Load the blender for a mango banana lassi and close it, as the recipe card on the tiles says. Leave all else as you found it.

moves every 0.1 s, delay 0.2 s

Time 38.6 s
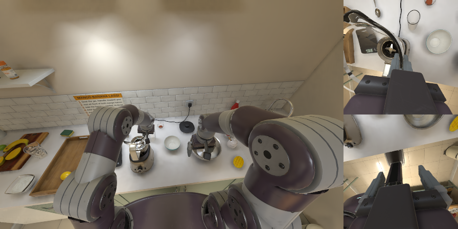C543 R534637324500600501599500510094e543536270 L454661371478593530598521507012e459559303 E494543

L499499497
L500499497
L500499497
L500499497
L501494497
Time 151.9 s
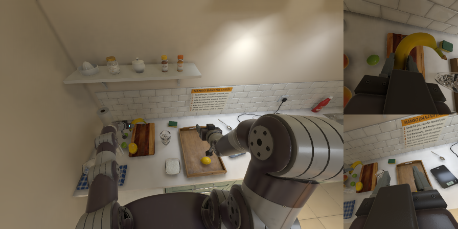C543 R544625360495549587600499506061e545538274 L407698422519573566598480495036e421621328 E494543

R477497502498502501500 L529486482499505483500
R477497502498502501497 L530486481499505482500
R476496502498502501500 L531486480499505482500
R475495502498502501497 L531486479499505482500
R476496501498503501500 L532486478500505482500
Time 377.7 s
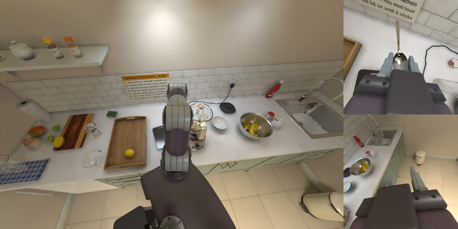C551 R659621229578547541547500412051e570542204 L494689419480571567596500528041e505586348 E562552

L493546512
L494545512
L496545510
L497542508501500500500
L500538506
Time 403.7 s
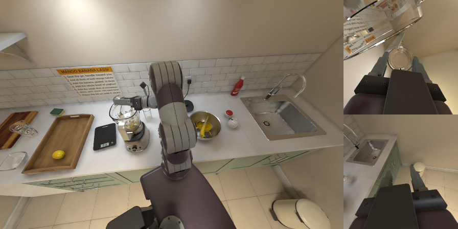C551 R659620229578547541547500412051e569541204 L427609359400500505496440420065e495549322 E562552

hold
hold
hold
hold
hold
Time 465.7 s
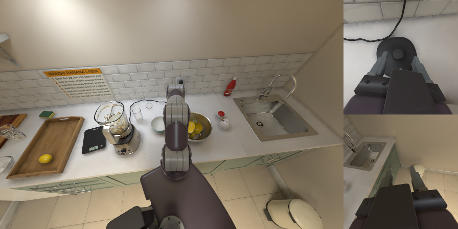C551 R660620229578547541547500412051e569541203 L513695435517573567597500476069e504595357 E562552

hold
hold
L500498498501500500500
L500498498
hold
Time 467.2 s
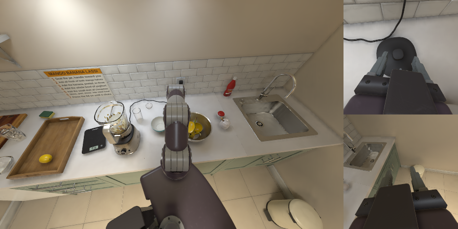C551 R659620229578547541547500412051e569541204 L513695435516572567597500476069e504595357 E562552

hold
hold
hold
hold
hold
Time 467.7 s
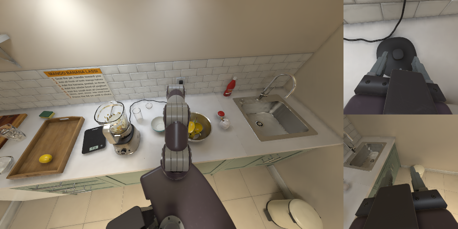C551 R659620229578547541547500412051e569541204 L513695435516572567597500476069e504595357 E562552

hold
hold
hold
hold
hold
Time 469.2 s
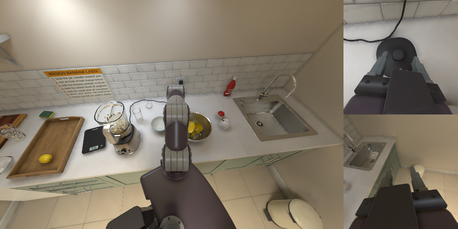C551 R659620229578547541547500412051e569541204 L513698438517572567597500476069e504601360 E562552

L499516504
L500513500
L500506499
L500501499
hold
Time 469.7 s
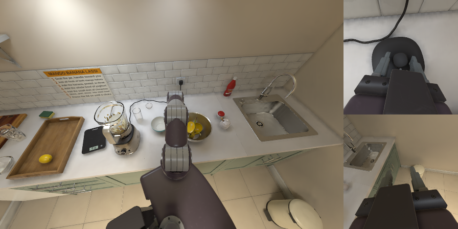C551 R659620229578547541547500412051e569541203 L513708442517572567597500476056e504610361 E562552

L499499499500500500492
L499499499
hold
hold
L500498498501500500460
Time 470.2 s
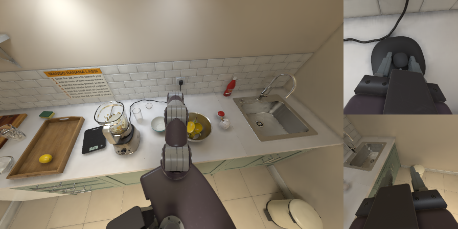C551 R659620229578547541547500412051e569541204 L513709442517572567597500476048e504611362 E562552

L500498499501500500460
L500499499500499500490
L500499499500499500490
L500498499500500500490
hold
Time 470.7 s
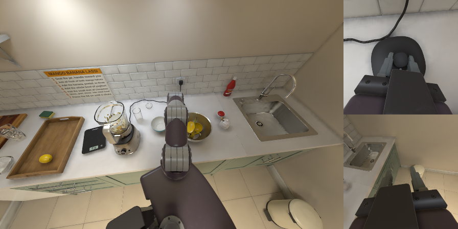C551 R659620229578547541547500412051e569541204 L513708442516572567597500476041e504611362 E562552

hold
hold
hold
hold
L500498498
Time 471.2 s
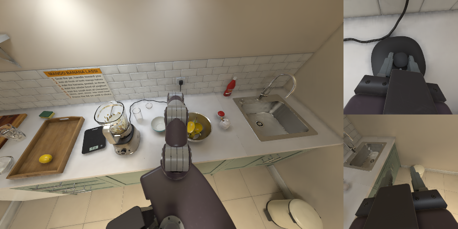C551 R659620229578547541547500412051e569541204 L513708442516572567597500476041e504611361 E562552

hold
hold
L499498498
hold
hold
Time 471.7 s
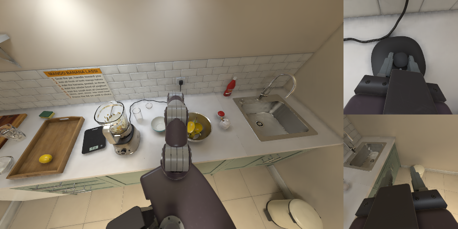C551 R659620229578547541547500412051e569541204 L513708442516572567597500476041e504610361 E562552

L500498499
hold
hold
hold
hold
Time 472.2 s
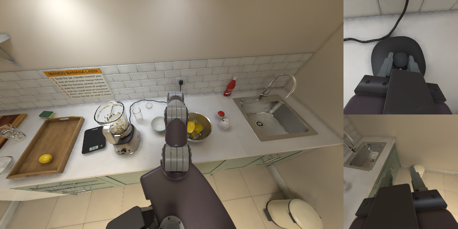C551 R659620229578547541547500412051e569541204 L513708442516572567597500476041e504610361 E562552

hold
hold
hold
hold
hold
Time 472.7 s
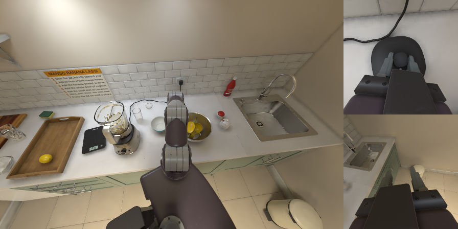C551 R659620229578547541547500412051e569541204 L513708442516572567597500476041e504610361 E562552

hold
hold
hold
hold
hold
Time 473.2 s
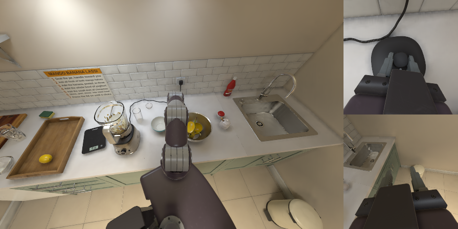C551 R659620229578547541547500412051e569541204 L513708442516572567597500476041e504610361 E562552

hold
hold
hold
hold
hold
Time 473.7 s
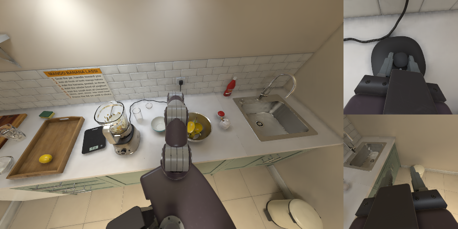C551 R659620229578547541547500412051e569541204 L513708442516572567597500476041e504610361 E562552

hold
hold
hold
hold
hold
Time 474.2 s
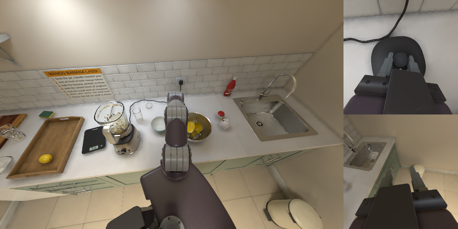C551 R659620229578547541547500412051e569541204 L513708442516572567597500476041e504610361 E562552

hold
hold
hold
hold
hold
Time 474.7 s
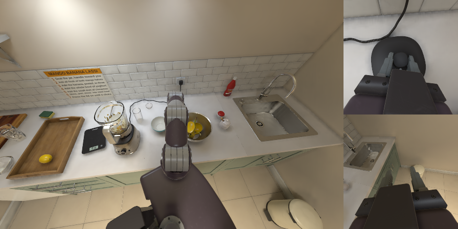C551 R659620229578547541547500412051e569541204 L513708442516572567597500476041e504610361 E562552

hold
hold
hold
hold
hold
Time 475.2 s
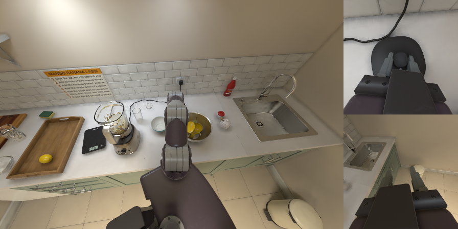C551 R659620229578547541547500412051e569541204 L513708442516572567597500476041e504610361 E562552

hold
hold
hold
hold
hold
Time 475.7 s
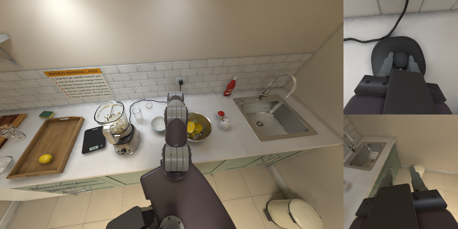C551 R659620229578547541547500412051e569541204 L513708442516572567597500476041e504610361 E562552

hold
hold
hold
hold
hold
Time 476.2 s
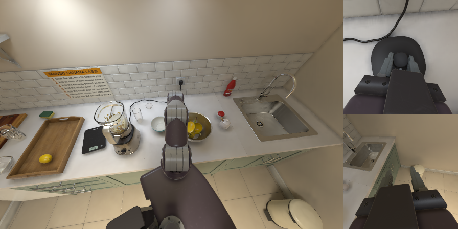C551 R659620229578547541547500412051e569541204 L513708442516572567597500476041e504610361 E562552

hold
hold
hold
hold
hold
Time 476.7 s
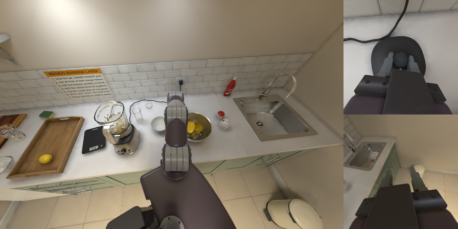C551 R659620229578547541547500412051e569541204 L513708442516572567597500476041e504610361 E562552

hold
hold
hold
hold
hold
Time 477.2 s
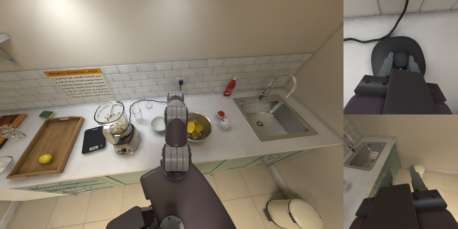C551 R659620229578547541547500412051e569541204 L513708442516572567597500476041e504610361 E562552

hold
hold
hold
hold
hold
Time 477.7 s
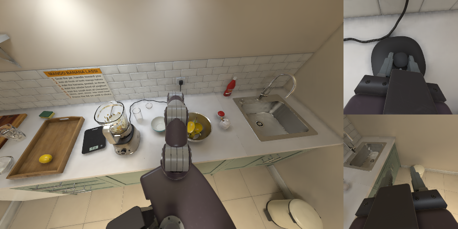C551 R659620229578547541547500412051e569541204 L513708442516572567597500476041e504610361 E562552

hold
hold
L500491498
L499482497
L499472495
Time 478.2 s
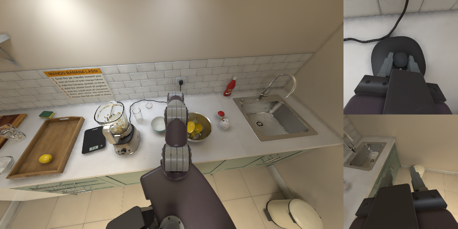C551 R659620229578547541547500412051e569541204 L513708442516572567597500476041e504609361 E562552

L499463493
L498456492
L497454492
L497457492500496500500
L496462492500491500500
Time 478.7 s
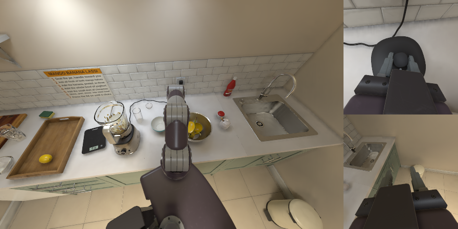C551 R659620229578547541547500412051e569541204 L512690439516572567597500477041e504590357 E562552

L493465490500489500500
L490466489500489500500
L486467487500489500500
L484468486500489499500
L482470485500489499500
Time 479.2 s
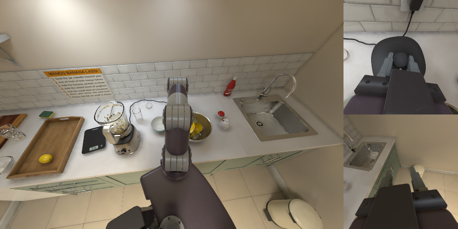C551 R659620229578547541547500412051e569541204 L509672435506572569600500491041e505578349 E562552

L479470484500488500500
L477471482499488500500
L475472481500487500500
L474473480500487500500
L473472478500487500500
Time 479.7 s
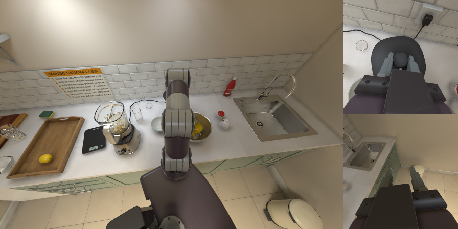C551 R659620229578547541547500412051e569541204 L499656427491572569599499513041e505563340 E562552

L472472478500487501500
L470471477500487501500
L469471476500487500500
L468469476500487500500
L468468475500487501500
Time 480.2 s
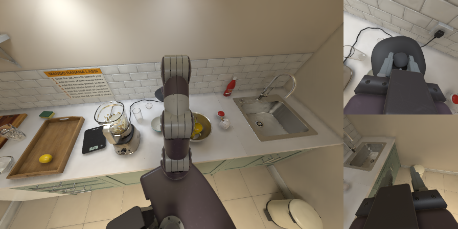C551 R659620229578547541547500412051e569541204 L485641416475572565593500536041e502548331 E562552

L466467473500487501500
L464467472500487501500
L462468471500488500500
L461470470500488500500
L459472469500487500500
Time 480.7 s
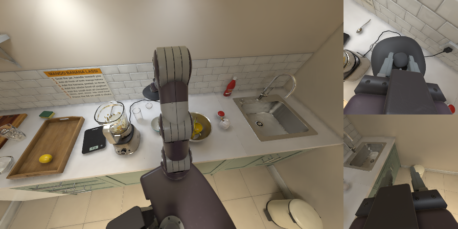C551 R659620229578547541547500412051e569541204 L467624402460572557582500557040e499537316 E562552

L458476468499486501500
L457479468499486501500
L456482467500486501500
L456484466500485501500
L456487464500485500500
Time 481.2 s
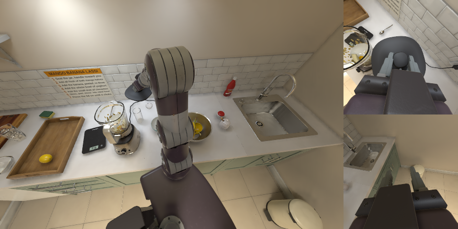C551 R659620229578547541547500412051e569541204 L445610385449572546567500574040e498533303 E562552

L456489463500486500500
L455492463499486501500
L457496463499485501500
L463501467500485501500
L471505473500486501500
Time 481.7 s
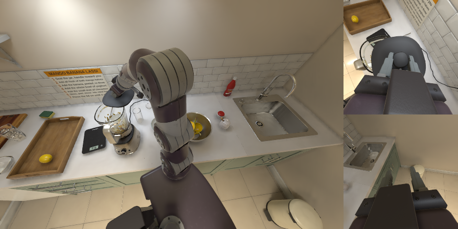C551 R659620229578547541547500412051e569541204 L422605366439572532546500589040e496533298 E562552

L483509484500491501500
L495514495
L501517499499499500500
L501516500
L501510499
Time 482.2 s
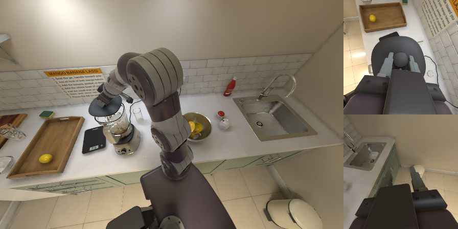C551 R660619229578547541547500412051e570541204 L409609355433572520528500596040e491534301 E562552

hold
hold
hold
hold
hold
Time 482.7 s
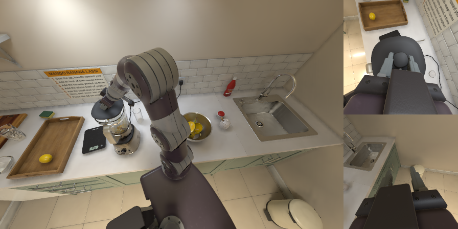C551 R660619229578547541547500412051e569541204 L410614355433572519528501596040e490534303 E562552

L501500500
hold
hold
hold
hold
